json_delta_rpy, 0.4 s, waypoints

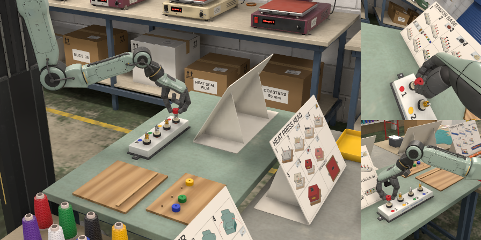R 452 336 98, -1 0 -100, 79 62 -1, 19, tips 19 37 148, 32 75 150, 8 76 149, -13 52 68. Base. Camera 1587 -1248 988, -52 74 -43, 82 57 -2

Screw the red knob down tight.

{"arm": {"position": {"x": -1.6, "y": 1.3, "z": 0.8}, "rotation": {"roll": 0.2, "pitch": -0.3, "yaw": -27.3}, "grip": 0.04, "thumb": {"thumb_x": 2.5, "thumb_y": 11.0, "thumb_z": -3.0}, "index": {"index_x": -1.5, "index_y": -6.9, "index_z": -2.1}, "middle": {"middle_x": -0.6, "middle_y": -4.8, "middle_z": -1.8}, "ring": {"ring_x": 0.0, "ring_y": 0.1, "ring_z": 0.0}}, "base": {"forward": 0.1, "left": 0.0, "turn_left": 0.0}}
